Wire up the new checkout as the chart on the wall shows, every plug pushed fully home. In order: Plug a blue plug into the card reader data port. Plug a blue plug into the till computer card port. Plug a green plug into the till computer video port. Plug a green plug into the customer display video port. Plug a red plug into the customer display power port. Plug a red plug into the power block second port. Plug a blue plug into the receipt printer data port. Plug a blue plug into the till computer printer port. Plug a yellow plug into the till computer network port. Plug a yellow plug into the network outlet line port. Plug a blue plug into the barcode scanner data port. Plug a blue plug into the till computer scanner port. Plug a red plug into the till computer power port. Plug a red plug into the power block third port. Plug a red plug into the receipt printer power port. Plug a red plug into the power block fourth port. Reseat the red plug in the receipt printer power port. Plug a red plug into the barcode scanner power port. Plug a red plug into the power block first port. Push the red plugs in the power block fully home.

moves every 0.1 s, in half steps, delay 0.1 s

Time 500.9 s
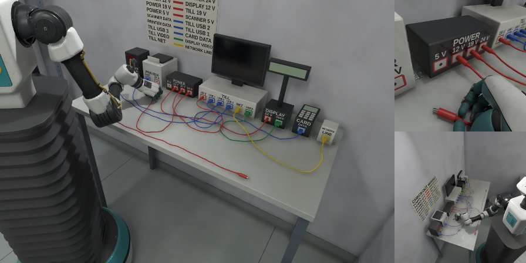C536 R451676567502589547600500496003t517533607i518560608m507542571r490541562l479539556e421638465

Rt500498500i500502500r500499503
Rr500500501
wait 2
R498494500
R498484500
R498474500t500497500i499503500
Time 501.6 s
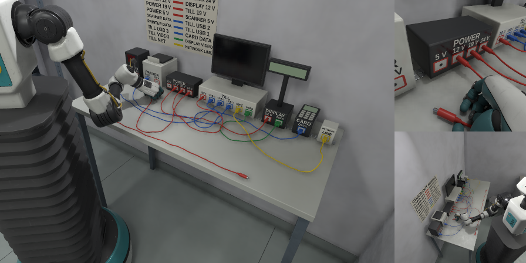C536 R451675567502588547600500496008t517530607i518564608m507543574r490540566l479539559e421638466

R494466499
R489460494
R478448486
R471440481
R476456486
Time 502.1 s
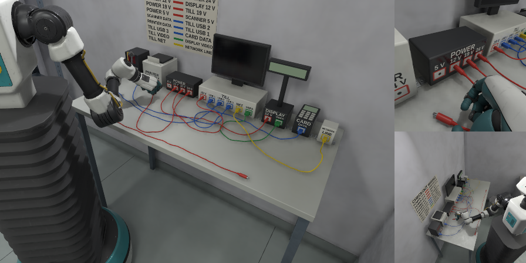C536 R448666566502588547600500496013t517527607i517567608m507543574r490540566l479539559e422638465

R489482494
hold
hold
hold
hold
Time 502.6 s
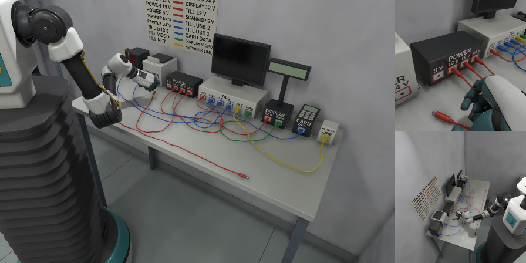C536 R446663564502589546600500496013t517527607i517567608m507543574r490540566l479539559e421638464

R509524518500506500500
R518550534500512500500
R520556538500512500500
R513544529
R507532517500504500500
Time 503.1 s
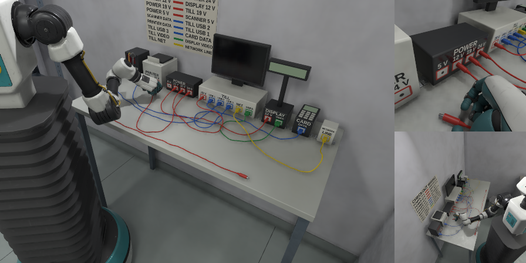C536 R450673571505589546599500490013t517527607i517567608m507543574r490540566l479539559e418639471

R503524509t500505500i501495500
R499512504
R498506500i500495500
R498502500t500502500i500495500
Ri500495500
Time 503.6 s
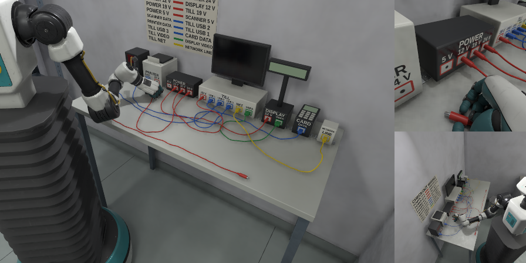C536 R451677572505589546599500489004t518532607i518561608m507543574r490540566l479539559e417639473

Rt500502500i501495500
Rt500503500i501495500
Rt500499500i500499500
Rt500504497i500496497m500500499r500500499l500501499
Rt501510495i502491494m500500497r500500497l501500498
